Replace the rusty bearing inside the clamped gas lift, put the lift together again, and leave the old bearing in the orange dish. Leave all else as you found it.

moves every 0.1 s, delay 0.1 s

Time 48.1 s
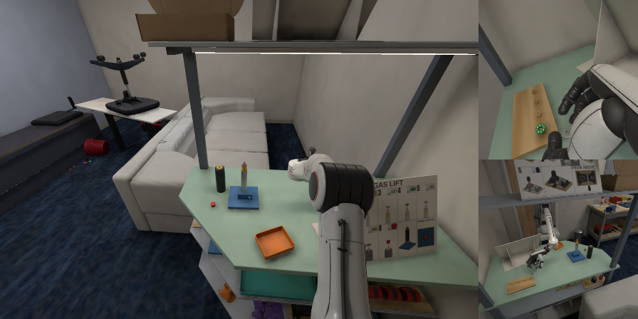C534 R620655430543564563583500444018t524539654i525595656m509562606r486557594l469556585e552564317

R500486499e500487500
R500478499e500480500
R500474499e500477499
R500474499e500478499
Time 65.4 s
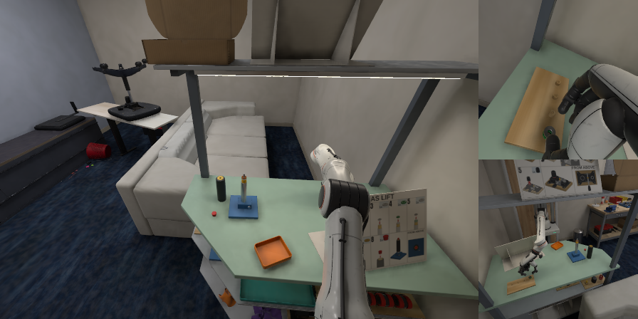C534 R631674439504598521599500483031t524531663i522606668m509562606r486557594l470555584e567586329

Rt499460507i500534504
Rt498476499i501515498
Rt499490498i501505499
hold
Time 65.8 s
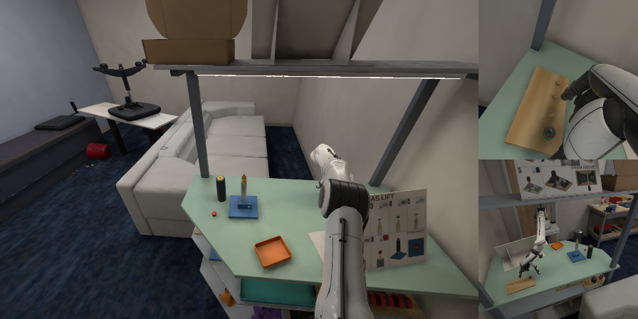C534 R631674438504598521599500483096t522485675i521644678m509562606r486557594l470555584e567586329

hold
R490495495t500506501i500493501
R480492491501500500500t500511501i500486501
R468487488503501499500t500515501i500484501
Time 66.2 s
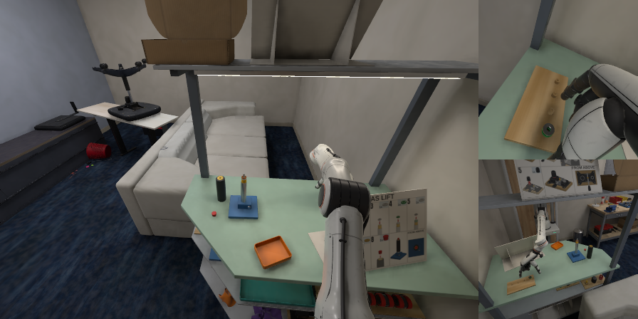C534 R628673437504598521599500483091t522489676i522642678m509562606r486557594l470555584e566585329

R460486484503501499500t500512500i500487500
R454483482503501499500t500512500i500487500
R453483481503501500500t499512500i499487500
R451483481503501500500t500512500i500487500
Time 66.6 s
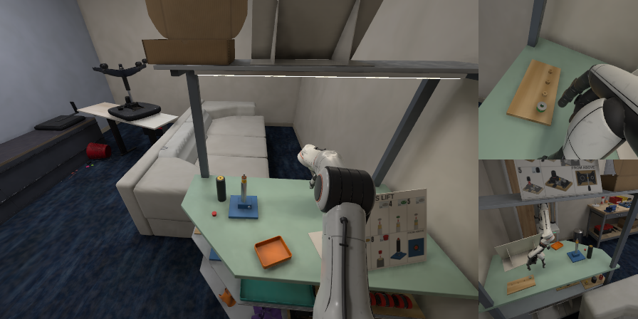C534 R611666431506596527598499482064t522506677i522622678m509562606r486557594l470555584e558570321

R451483481502502500500t500511500i500487500
R450483480502502500500t500510500i500488500
R451482480502501500500t500510500i500488500
R451483481503501500500t500510500i500496500
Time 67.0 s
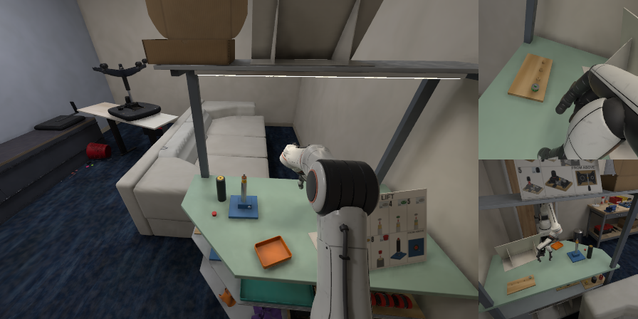C534 R588658422508594533598499480039t521522677i521604678m509562606r486557594l470555584e546556309

R450483481503501500500t500510500i500496500
R452483481502501500500t500499500i500498500
R451482481502501500500t500502499i500493499m500500497r500500498l500500498
R451483482503501499500t500504500i500498500m499500500r500500501l500500501
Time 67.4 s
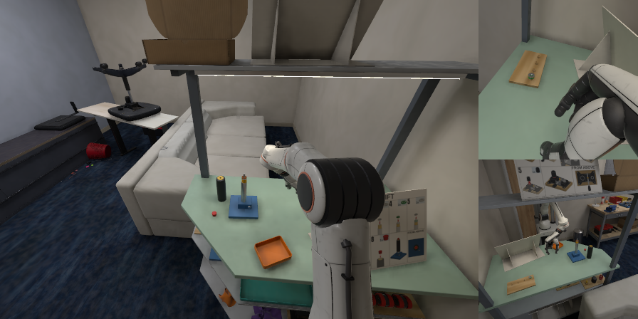C534 R566650413509592538598499478031t521528677i522599678m509562605r486557593l470555584e538549299

R451483483503501499500t500504500i500499500r500500501l500500501
R450483483503501500500t500506499i500496499m500500497r500501497l501501498
R452483484503501500500t499500500i500501500m500501501r499500500l501500500
R450482485503501500500t500503500i500498500m500501500r500500499l501500500
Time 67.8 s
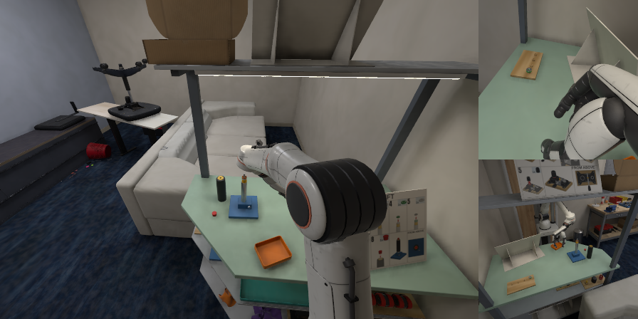C534 R545643406512589543597499476024t521534676i522597677m509562603r486557592l470556583e532546292

R450482486503502500500t500500501i499503501m500500503r500500502l500500502
R450482487504502500500t500502500i499498500m500500501r500500501l500500501
R450482489504501499500t500499500i499501500
R449481493505501499500
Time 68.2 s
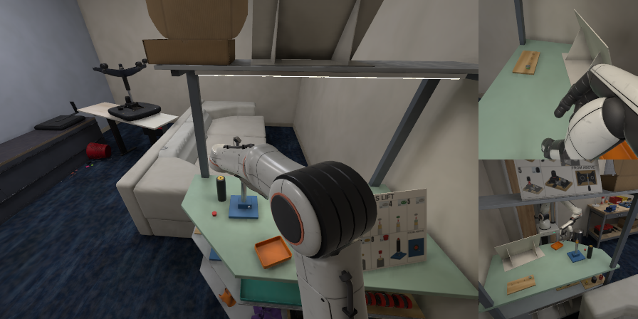C534 R526636401514587548597499474024t521535677i521598678m509561605r486557594l470556585e528545289

R450481497505501499500i500501500
R453482500505501499500
R460485503505501500500
R475494509504501500500
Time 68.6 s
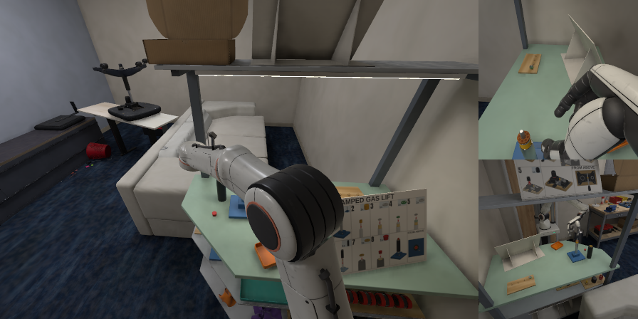C534 R505628400517582554596499472026t521533677i522599678m509562605r486557594l470555585e520548289

R490501512
R498503509
hold
hold
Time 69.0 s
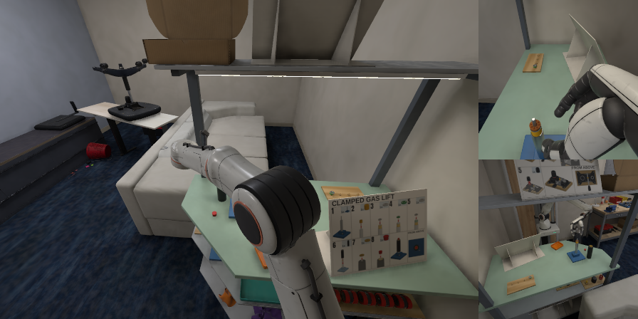C534 R500628404517581556596499471026t521533677i522599678m509562605r486557594l470555585e515551293

hold
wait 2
R502499500
hold
hold
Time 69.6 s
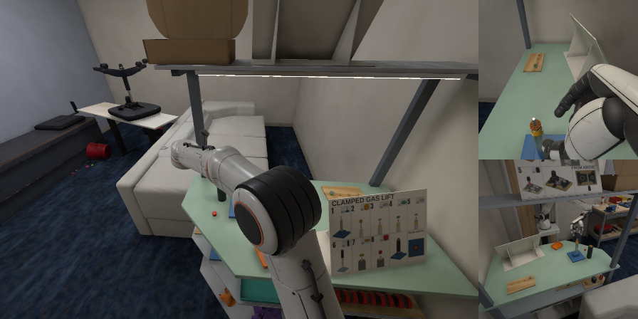C534 R500628404517581556596500471026t521533677i522599678m509562605r486557594l470555585e515551293

hold
R503503505
R506507512
R508511517
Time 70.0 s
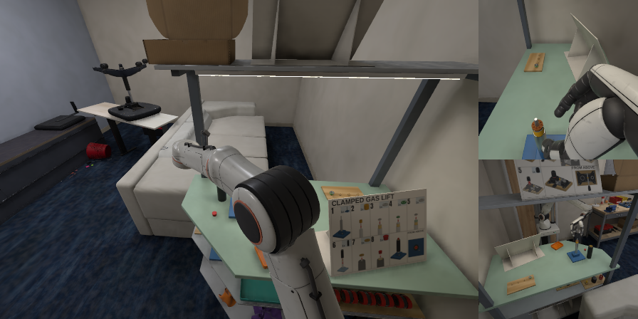C534 R501630407517581556596500471026t521533677i522599678m509562605r486557594l470555585e515552295

R509512519
R507510516
R506507511
R503502505
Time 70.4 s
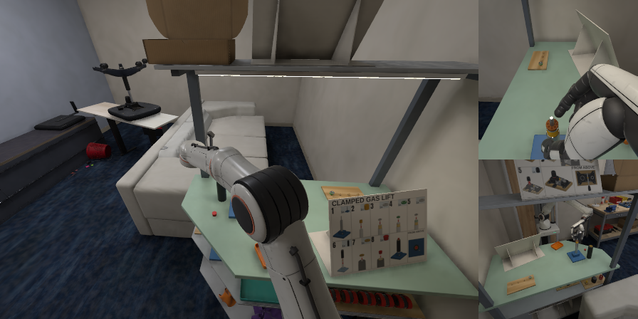C534 R504634414517581556596499471026t521533677i522599678m509562605r486557594l470555585e514556300

hold
R501499498
hold
R501499499t500503500i500498500
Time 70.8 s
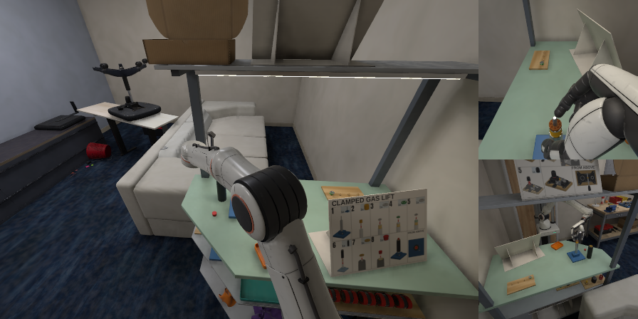C534 R504635415517581556596500471026t521533677i522599678m509562605r486557594l470555585e514556301

Rt500505500i500496500
Rt500505500i500496500
R501500499t500504500i500495500
Rt500504500i500495500
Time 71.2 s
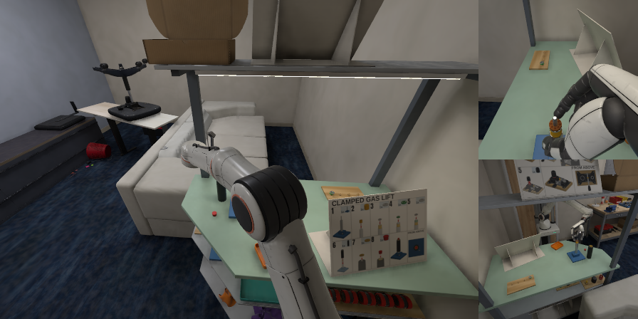C534 R504635415517581556596500471019t521538677i522596678m509562605r486557594l470555585e514556301

Rt500504500i500495500
Rt500504500i499500500
Rt500504500
Rt500504500
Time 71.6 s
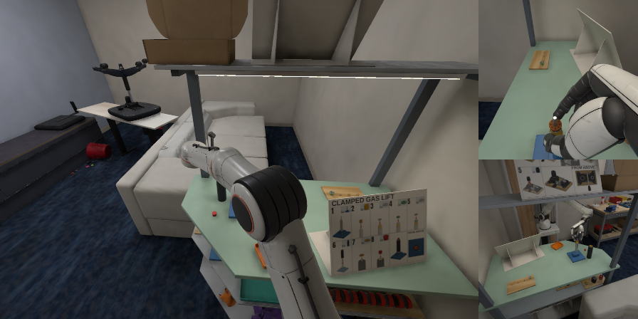C534 R504635415517581556596500471013t522543677i522594678m509562605r486557594l470555585e514556301

Rt500504500
Rt500504500
Rt500504500
Rt499504500
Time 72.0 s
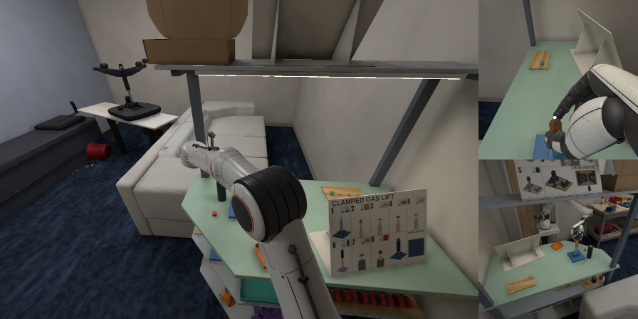C534 R504635415517581556596500471008t522549677i521594678m509562605r486557594l470555585e514556301

Rt499503500i501500500
Rt500503500m499500500
Rt500504500
Rt500500499i499498499m501500500
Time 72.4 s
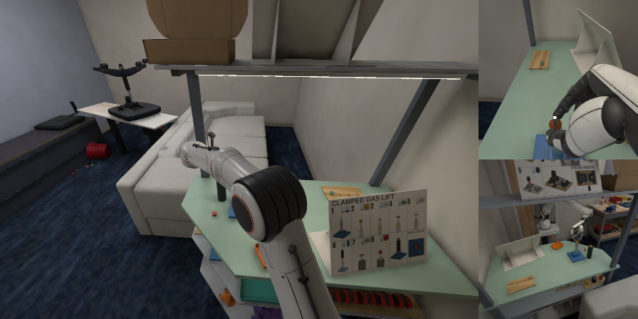C534 R504635415517581556596500471005t521552677i522594678m508562605r486557594l470555585e514556301

Rt500503498i499493498m501500498r500500498l500500499
Rt500507498i500490498m500499495r500500496l501500496
Rt501509498i501490498r500500496l501501496
Rm500500495r500500496l501501496
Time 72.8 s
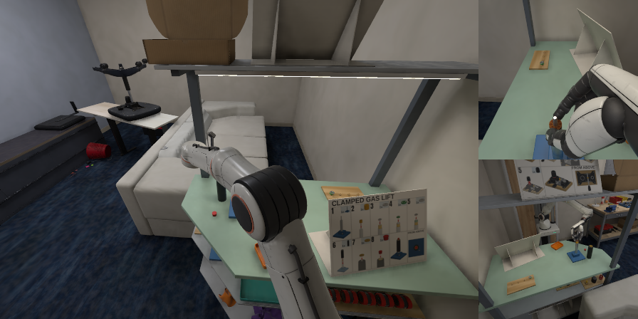C534 R504635415517581556596500471002t521553676i522592678m509561601r486557590l470556581e514556301

Rt501509497m500500495r500500496l501501496
Rm500500496r500501496
Rm500500496r500501496l500501497
Rm500500496r500501496l500501497
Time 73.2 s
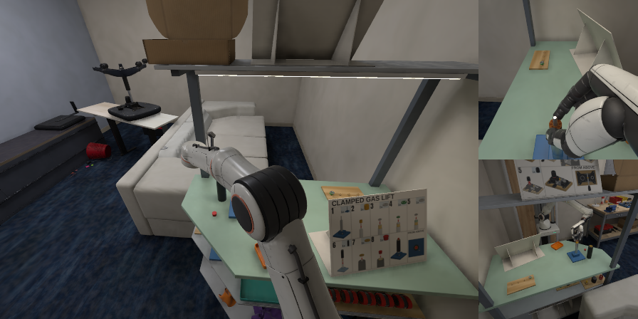C534 R504635415517581556596500471002t521553676i522592678m509562596r486557586l470557577e514556301

R501497499m500500496r500501496l500501497
R501491499m500501496r500501496l500501497
R501485499
R501481498m500502498r499502498l500501498
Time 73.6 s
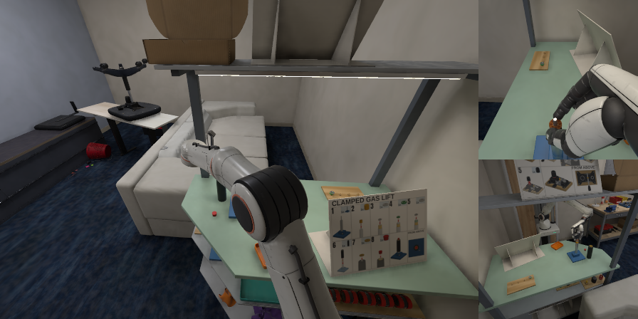C534 R504632415517581556596500471003t521553676i522592678m509563591r486559581l469559573e514556300

R501482497
R502491492498500501500
R504502485496500502500
R508514476495500502500
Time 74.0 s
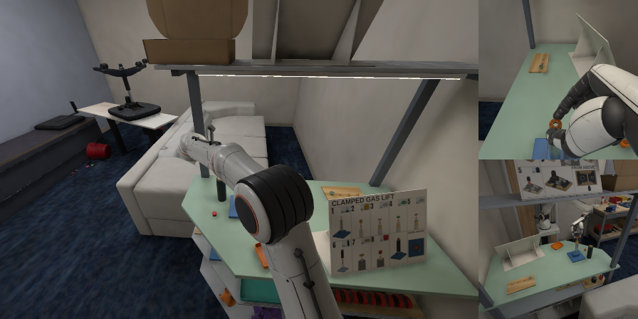C534 R504628412516583554596500471003t521553676i522592678m509564590r486560580l469559572e515554299

R512522469495500502500
R516527463495500501500
R518525462495501501500
R518525460495501501500
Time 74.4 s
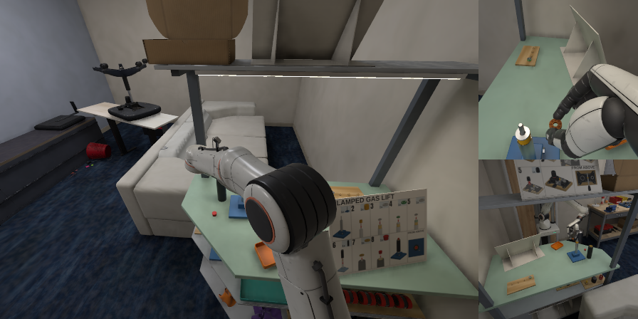C534 R510639399514586548596500472003t521553676i522592678m509564590r486560580l469559572e519549293

R519524461496500501500
R519523460496500501500
R519523460496501501500
R519523460496501501500
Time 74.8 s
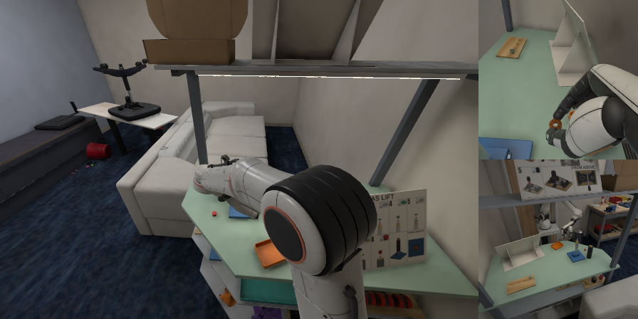C534 R519651380513589544596500472003t521553676i522592678m509564590r486560580l469559572e526543282

R520523461496501501500
R520523461496501501500t500508498m500500499r500501499
R519522462496501501500
R517520466496500501500
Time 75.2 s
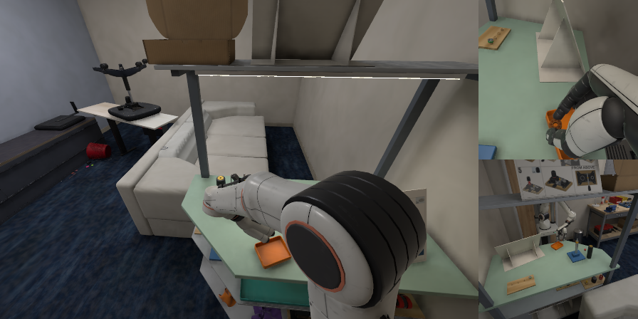C534 R526661365512591540596500471004t521553676i522592678m509564589r486560579l469559572e529541277

R516518469496500501500
R512513477
R508508484
R504504491
